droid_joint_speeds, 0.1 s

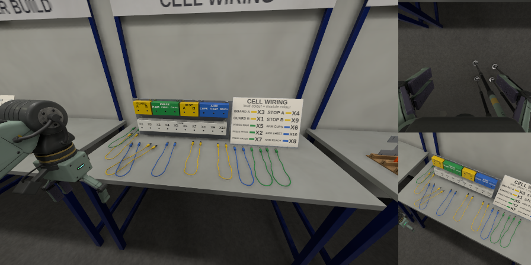R joints -113 106 65 105 -113 -109 1, 456 364 140, 0 0 -100, 0 -100 0, 120. Torso joints 572. Base. Camera 247 11 481, 88 11 -46, 12 -99 0

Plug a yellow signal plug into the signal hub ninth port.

[0.04, -0.01, 0.05, -0.04, 0.02, 0.01, 0.01, 0.00, 0.000, 0.046, 0.028, 0.00]
